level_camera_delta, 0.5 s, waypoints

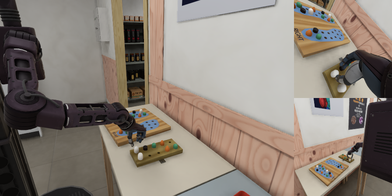R -56 420 615, 0 100 0, 64 0 77, 27, tips 12 20 104, 20 59 105, 5 59 105, -8 34 55, -18 33 50. Camera 491, -1 33 94, 100 2 0

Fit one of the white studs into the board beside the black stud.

R501532500500500500493t500504500i500497500m500496500r500500500l500500499
